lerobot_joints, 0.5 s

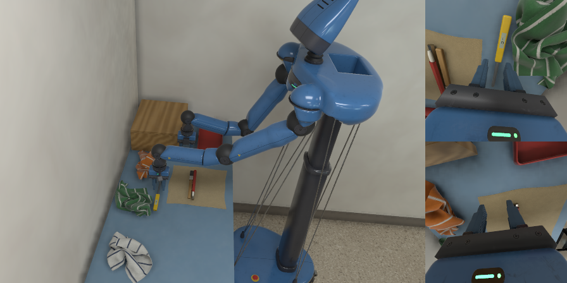R joints -7 21 87 0 -108 -83, 553 -158 948, 0 0 -100, -100 0 0, 45. L joints -10 44 41 0 -86 -80, 663 109 917, 0 0 -100, 100 0 0, 36. Torso joints 773. Base. Camera 471 1508 2245, -3 -81 -59, -100 -3 9
{"right_j1.pos": -6.9, "right_j2.pos": 20.6, "right_j3.pos": 87.0, "right_j4.pos": 0.0, "right_j5.pos": -107.6, "right_j6.pos": -83.1, "right_grip.pos": 48, "left_j1.pos": -10.4, "left_j2.pos": 44.1, "left_j3.pos": 41.4, "left_j4.pos": -0.1, "left_j5.pos": -85.5, "left_j6.pos": -79.6, "left_grip.pos": 38, "t1.pos": 772.6, "forward.pos": 0.0, "left.pos": 0.0, "turn_left.pos": 0.0}

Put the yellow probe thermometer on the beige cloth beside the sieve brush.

{"right_j1.pos": -6.9, "right_j2.pos": 20.7, "right_j3.pos": 87.8, "right_j4.pos": 0.0, "right_j5.pos": -108.5, "right_j6.pos": -83.0, "right_grip.pos": 48, "left_j1.pos": -10.4, "left_j2.pos": 43.6, "left_j3.pos": 43.4, "left_j4.pos": -0.1, "left_j5.pos": -86.9, "left_j6.pos": -79.6, "left_grip.pos": 38, "t1.pos": 747.0, "forward.pos": 0.0, "left.pos": 0.1, "turn_left.pos": 0.0}
